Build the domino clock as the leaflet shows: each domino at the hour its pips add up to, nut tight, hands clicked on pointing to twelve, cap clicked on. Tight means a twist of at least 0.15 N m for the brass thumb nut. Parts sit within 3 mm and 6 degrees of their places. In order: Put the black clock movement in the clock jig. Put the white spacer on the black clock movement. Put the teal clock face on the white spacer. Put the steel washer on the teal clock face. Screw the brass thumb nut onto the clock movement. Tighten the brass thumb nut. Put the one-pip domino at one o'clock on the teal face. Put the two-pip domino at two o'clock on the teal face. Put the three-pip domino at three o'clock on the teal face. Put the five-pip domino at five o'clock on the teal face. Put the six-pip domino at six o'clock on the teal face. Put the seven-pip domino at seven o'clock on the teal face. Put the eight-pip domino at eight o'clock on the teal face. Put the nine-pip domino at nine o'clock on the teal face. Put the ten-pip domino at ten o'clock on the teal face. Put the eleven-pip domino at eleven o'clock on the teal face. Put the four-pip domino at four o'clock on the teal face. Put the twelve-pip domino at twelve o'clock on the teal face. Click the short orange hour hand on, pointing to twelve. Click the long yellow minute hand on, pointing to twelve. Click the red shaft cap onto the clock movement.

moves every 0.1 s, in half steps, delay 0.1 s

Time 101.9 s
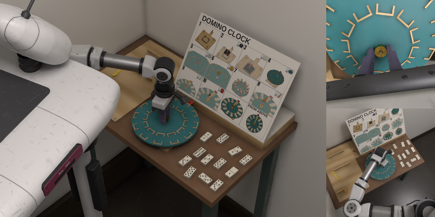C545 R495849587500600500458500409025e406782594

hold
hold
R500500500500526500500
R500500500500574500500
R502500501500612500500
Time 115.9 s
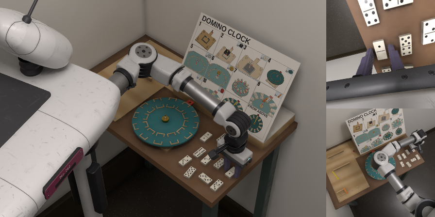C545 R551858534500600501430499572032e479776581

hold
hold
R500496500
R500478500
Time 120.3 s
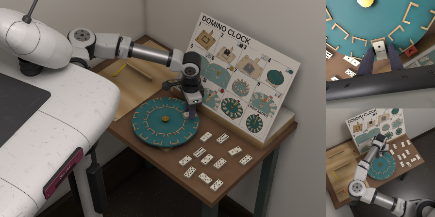C545 R518849593500600500473500596029e430772596

R516468476500482500503
R533472450500460500500
R549488425500442500500
R557504415500434500500
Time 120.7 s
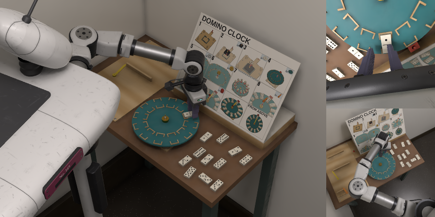C545 R521844589501600500460500592029e433769596

R550516423500440500500
R533532450500460500500
R516538478500480500500
R504526495
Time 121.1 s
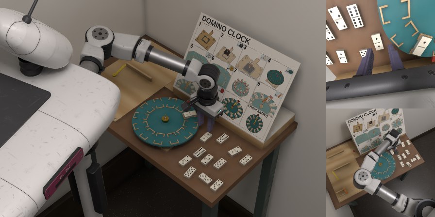C545 R531847574500600500428500570032e446769594

hold
hold
hold
R500514500
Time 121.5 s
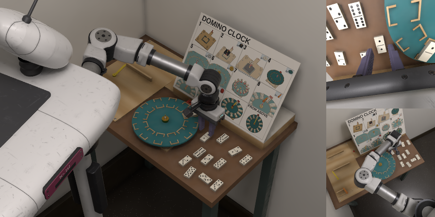C545 R531850573500600500426500567032e447770594

R500526500
R500534500
R499532502
R500524500
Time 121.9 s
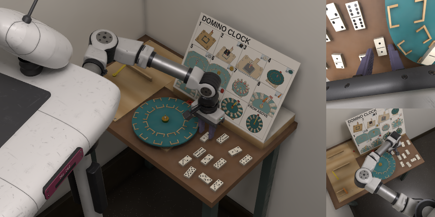C545 R531854573500600500426500568032e447772594

R500512500500500500468
hold
hold
hold
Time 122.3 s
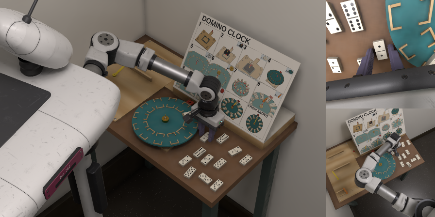C545 R531858573500600500426500568025e448774594

hold
hold
R500496500
R500478500
R497456501500504500500
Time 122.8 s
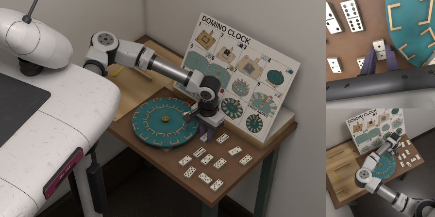C545 R531857574500600500426500568021e448774594

R489432507500526500500
R477424514500552500500
R466446521500578500500
R458478526499596502500
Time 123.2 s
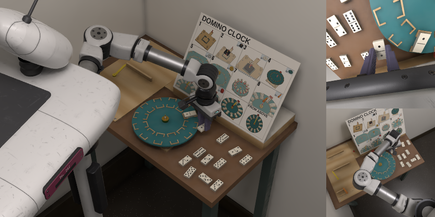C545 R528844575501600501444500583021e444768594

R455498530499604502500
R455502528499602502500
R466512521500576500500
R479524512500548500500
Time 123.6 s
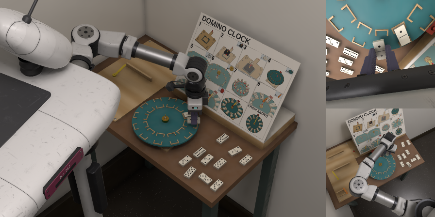C545 R519843581500600500510500599021e434768595

R492522506500522500500
hold
hold
hold
R500502500
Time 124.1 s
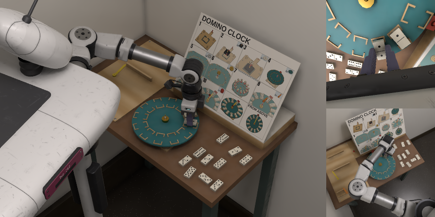C545 R518846582500600500524500597021e431770596

R501504498
R501508498
R501510498
R500512500
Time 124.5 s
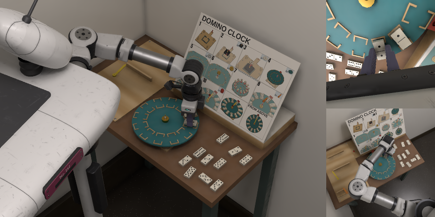C545 R518847581500600500524500597021e431770596

R500512500
R500510500
hold
hold
R500500500
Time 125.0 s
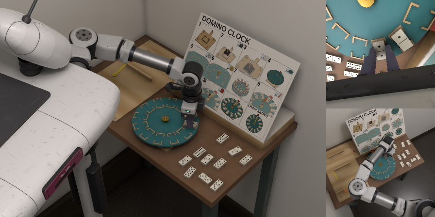C545 R518849581500600500524500597021e431771596

hold
hold
hold
R500500500500500500510
R500500500500500500508
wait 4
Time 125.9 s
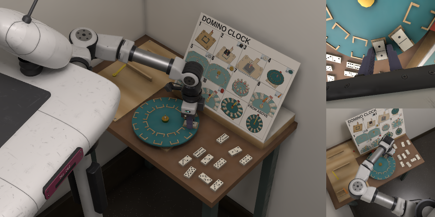C545 R518849581500600500524500597029e431771596

hold
R504484499500498500500
R511466493500494500503
R535458476500478500500
R563464455499460502500
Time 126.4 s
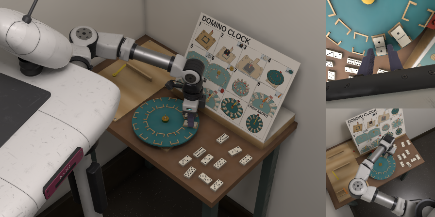C545 R519845581501600500521500598029e432769596

R586478441499448502500
R593490437500444500500
R594498436501442498500
R592502435501442498500
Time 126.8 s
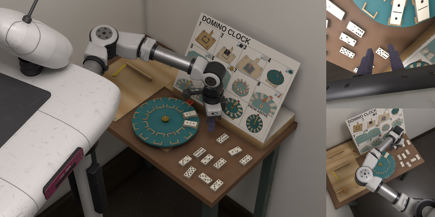C545 R536841569500600500485500599032e449767593

R589514438500444500500
R581530444500450500500
R556544463501466498500
R527548481501484498500
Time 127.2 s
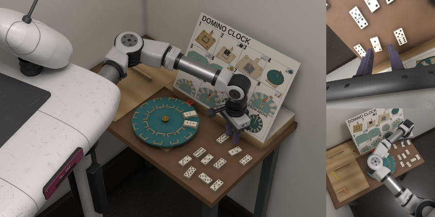C545 R554844558499600500451500587032e469769586

R506534496
R502516501
hold
R500500500500500500500
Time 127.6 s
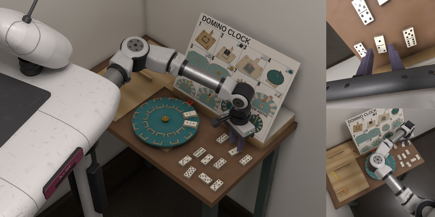C545 R556850557500600500447500585032e473772585

hold
R500506500
R499518502
R499530502
R498534499
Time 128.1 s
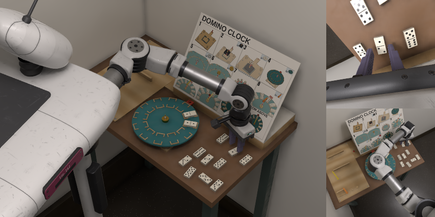C545 R556852557500600500447500585032e473773585

R500530500
R500518500
R500508500500500500468
hold
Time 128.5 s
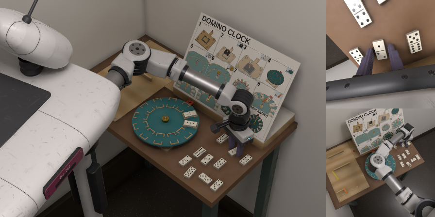C545 R555857557500600500447500585032e473776584

hold
hold
hold
hold
